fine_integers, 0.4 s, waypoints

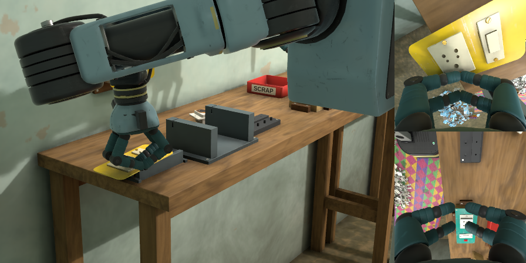R 394 -432 144, 0 0 -100, 100 0 0, 14, tips 19 -15 109, 19 15 109, -19 15 109, -19 -15 110. L 402 155 26, -10 -3 -99, -41 -91 7, 0, tips 19 6 109, 19 -6 108, -19 -5 108, -19 5 108. Base. Camera -313 898 434, 59 -75 -31, -79 -62 0
39361,-43197,14408,22180,22208,-29,1375,1859,-1501,10927,1857,1494,10928,-1857,1515,10923,-1857,-1544,10954,40230,15470,2569,30198,-6598,-1381,0,1857,605,10904,1857,-603,10839,-1857,-468,10761,-1857,508,10764,0,0,0

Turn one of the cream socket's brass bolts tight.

39376,-43263,14371,22186,22216,-20,1342,1858,-1505,10922,1857,1503,10919,-1857,1561,10937,-1857,-1536,10963,40005,15457,3177,30486,-4608,-1522,855,1857,1432,10883,1857,-1378,10863,-1857,-1306,10831,-1857,1348,10834,-5,-3,-1
